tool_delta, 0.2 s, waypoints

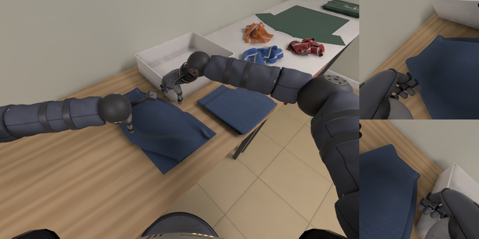R -31 470 480, -2 100 1, -72 -2 69, 72, tips 15 3 124, 21 90 126, 4 90 125, -12 91 122, -27 91 109. L -197 480 352, -1 100 2, 53 2 -85, 70, tips 15 -4 124, 21 -90 126, 4 -90 125, -12 -91 121, -27 -89 109. Base. Head 0 53. Camera 1391, 0 80 61, 100 0 0

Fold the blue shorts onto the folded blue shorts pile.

R503505504499500500501t500499500i500500500m500500500r500501500l500502500 L499499503500500500499t500500500i500501500m500501500r500500500l499497499 B500500501 E500501
